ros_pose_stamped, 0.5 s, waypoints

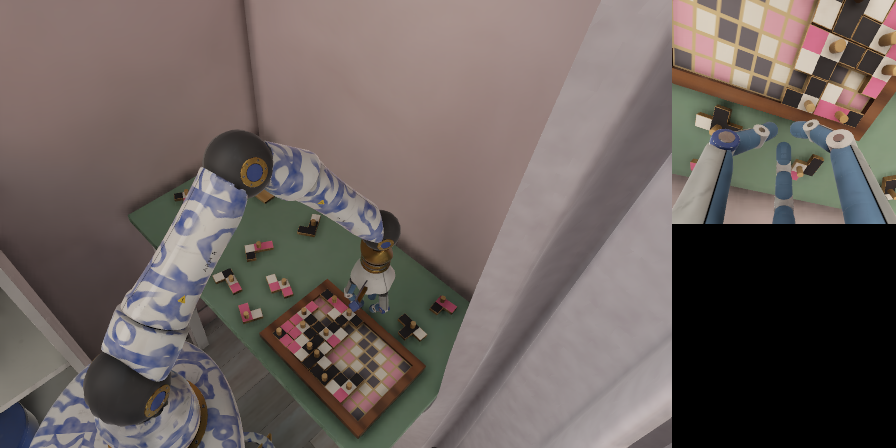R 337 -389 824, 0 1 -100, 87 49 0, 18, tips 0 -17 146, 15 8 146, -15 8 146. Base. Camera -230 -248 1784, 64 -7 -77, -7 -100 3
pose: {position: {x: 0.3367, y: -0.3893, z: 0.8239}, orientation: {x: -0.503, y: -0.864, z: -0.003, w: 0.002}}
gripper: {position: 0.0181}
thumb: {thumb_x: 0.0000, thumb_y: -0.0168, thumb_z: 0.1462}
index: {index_x: 0.0151, index_y: 0.0083, index_z: 0.1463}
middle: {middle_x: -0.0149, middle_y: 0.0083, middle_z: 0.1460}
base: {forward: 0.0000, left: 0.0000, turn_left: 0.000}

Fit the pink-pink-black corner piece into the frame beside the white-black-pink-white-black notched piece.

pose: {position: {x: 0.3489, y: -0.4807, z: 0.8224}, orientation: {x: -0.810, y: -0.587, z: -0.002, w: 0.002}}
gripper: {position: 0.0179}
thumb: {thumb_x: 0.0000, thumb_y: -0.0169, thumb_z: 0.1462}
index: {index_x: 0.0147, index_y: 0.0076, index_z: 0.1463}
middle: {middle_x: -0.0149, middle_y: 0.0084, middle_z: 0.1460}
base: {forward: 0.0002, left: 0.0000, turn_left: 0.000}
